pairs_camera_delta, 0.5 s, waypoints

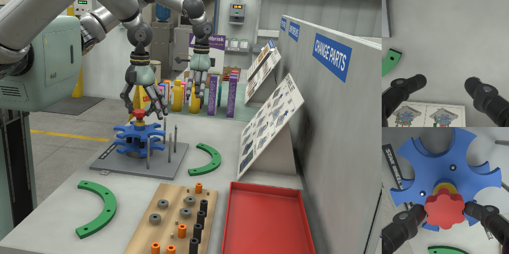R -162 -54 1112, -5 94 33, 96 15 -26, 39, tips 0 -30 145, 23 78 145, 0 27 147, -23 79 145. L 29 -134 1330, -6 94 33, 16 -31 94, 41, tips 0 30 145, 23 -102 129, 0 -28 146, -23 -100 131. Base. Camera 495, 6 -94 -34

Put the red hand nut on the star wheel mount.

R: position x=+0 y=+2 z=-1 grip=-15 thumb thumb_x=+0 thumb_y=+8 thumb_z=-2 index index_x=+0 index_y=+0 index_z=+0 middle middle_x=+0 middle_y=-12 middle_z=-3 ring ring_x=+0 ring_y=+0 ring_z=+0 | L: position x=+0 y=+0 z=+0 rotation rx=+0.1 ry=+0.0 rz=+0.0 grip=+1 thumb thumb_x=+0 thumb_y=+0 thumb_z=+0 index index_x=+0 index_y=+1 index_z=+0 middle middle_x=+0 middle_y=+0 middle_z=+0 ring ring_x=+0 ring_y=-3 ring_z=-3 | base forward=+0 left=+0 turn_left=+0.0
